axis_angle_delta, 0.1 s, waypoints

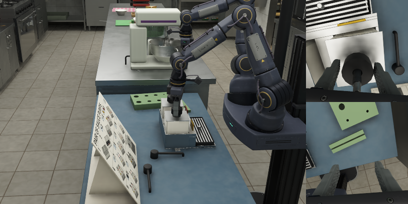R 341 -348 270, 0 0 -100, -17 -98 0, 61. L 440 81 164, -1 -1 -100, 27 96 -1, 58. Base. Camera 668 1473 820, -8 -91 -40, -100 8 1

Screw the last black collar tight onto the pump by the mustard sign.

right position: 0.0 0.0 0.0; rotation: 0.10 -0.71 0.70 0.3
left position: 0.0 0.0 0.0; rotation: 0.07 -0.67 -0.74 0.3; gripper: 3.7
base: 0.0 0.0 0.0
